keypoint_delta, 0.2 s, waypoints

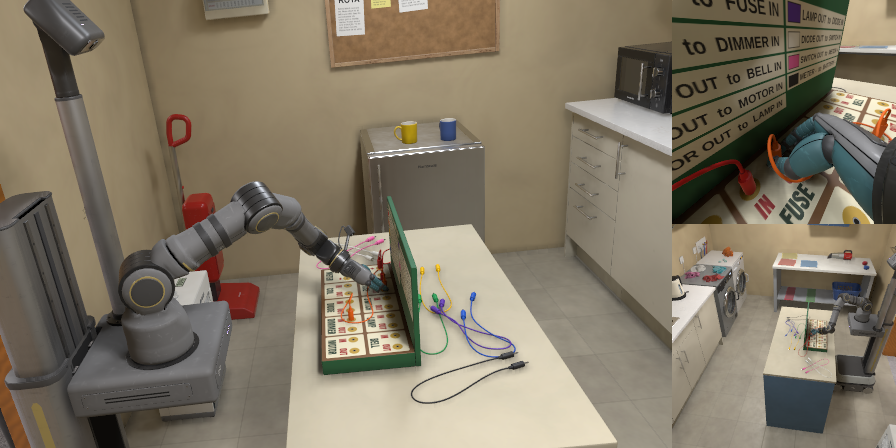R 55 707 1309, 65 70 30, 36 5 -93, 1, tips 16 31 104, 15 50 105, 5 38 52. Base. Camera 756, -3 37 93, 100 9 0

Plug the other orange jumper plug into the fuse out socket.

R500503500500501495497500503t498516494i501486495m500500500 B500500500
